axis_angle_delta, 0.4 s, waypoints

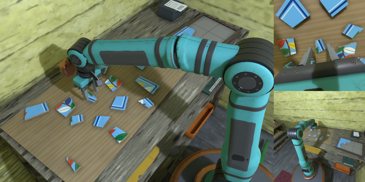R 671 228 50, 0 0 -100, -17 98 0, 47. Camera 51 563 856, 47 -46 -76, -70 -72 0

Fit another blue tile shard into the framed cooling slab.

position: 0.0 -0.1 -2.4; rotation: 0.02 0.31 0.95 0.7
